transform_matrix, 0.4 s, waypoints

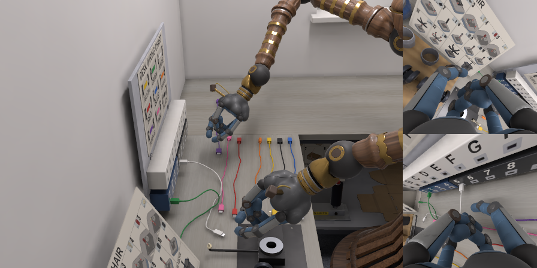R 765 -29 113, 57 46 -68, -51 -45 -73, 0, tips 0 23 141, 17 0 179, 0 -24 103, -18 0 179. L 597 602 242, 78 6 -63, 63 5 78, 0, tips 0 -22 142, 20 0 178, 0 25 103, -20 0 178. Base. Camera 508 1443 962, 17 -86 -49, -98 -17 -6
right matrix: 0.646 -0.507 0.571 0.765 -0.763 -0.451 0.463 -0.029 0.023 -0.734 -0.678 0.113; gripper: 0.000; thumb: 0.000 0.023 0.141; index: 0.017 0.000 0.179; middle: 0.000 -0.024 0.103; ring: -0.018 0.000 0.179
left matrix: -0.082 0.627 0.775 0.597 0.997 0.050 0.065 0.602 0.002 0.778 -0.629 0.242; gripper: 0.000; thumb: 0.000 -0.022 0.142; index: 0.020 0.000 0.178; middle: 0.000 0.025 0.103; ring: -0.020 0.000 0.178
base: 0.000 0.000 0.000

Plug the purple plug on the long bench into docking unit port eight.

right matrix: 0.847 -0.353 0.397 0.763 -0.531 -0.584 0.614 -0.069 0.015 -0.731 -0.682 0.110; thumb: 0.000 0.035 0.121; middle: 0.000 -0.026 0.112; ring: -0.018 0.001 0.178
left matrix: -0.082 0.627 0.775 0.598 0.997 0.050 0.066 0.602 0.002 0.778 -0.629 0.242; thumb: 0.000 -0.034 0.122; middle: 0.000 0.026 0.113; ring: -0.019 0.000 0.178
